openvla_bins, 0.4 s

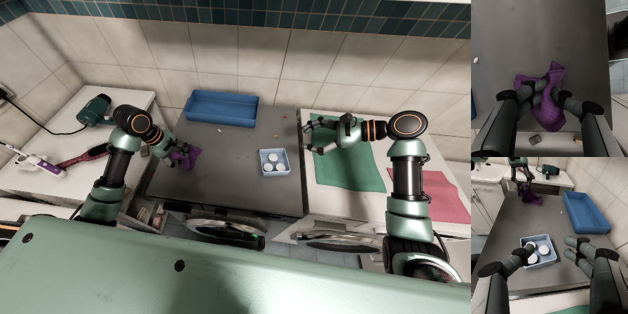R 239 -65 574, -79 4 61, 22 -91 35, 46, tips 0 -32 145, 12 30 147, -12 30 147. L -200 5 646, 28 43 86, -31 89 -34, 3, tips 0 9 143, 12 -11 146, -12 -13 145. Base. Head 9 57. Camera 1482, 0 -54 -84

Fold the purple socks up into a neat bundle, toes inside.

128 128 128 128 128 128 93 128 128 128 128 128 128 128 128 128 131 100 155 140 100 90 0 128 128 128 128 128 128 128 129 128 128 128 128 128 128
